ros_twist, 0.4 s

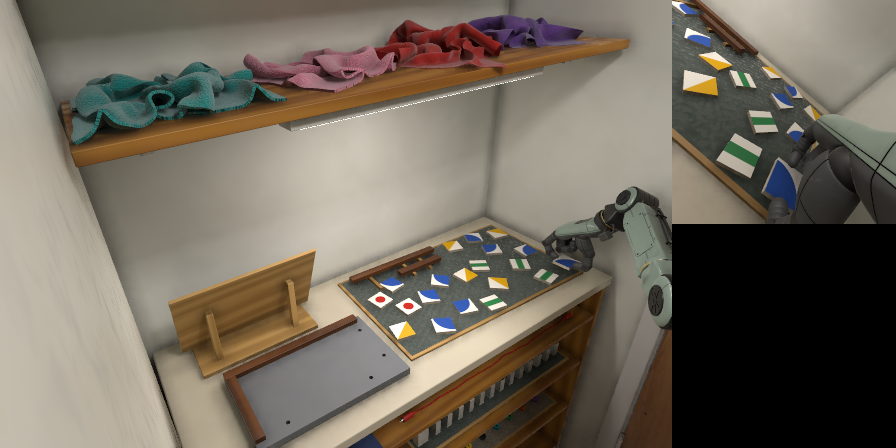R 481 -236 34, 0 -1 -100, 99 13 0, 27, tips 22 25 129, 22 88 130, 8 54 75, -14 52 67. Camera -152 783 769, 79 -38 -48, -46 -89 -6

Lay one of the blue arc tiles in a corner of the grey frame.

twist: {linear: {x: 0.011, y: 0.147, z: 0.105}, angular: {x: 0.01, y: -0.05, z: 0.23}}
gripper: {position: 0.012}
thumb: {thumb_x: 0.000, thumb_y: 0.000, thumb_z: 0.000}
index: {index_x: 0.000, index_y: 0.000, index_z: 0.000}
middle: {middle_x: 0.000, middle_y: 0.000, middle_z: 0.000}
ring: {ring_x: 0.000, ring_y: 0.000, ring_z: 0.000}
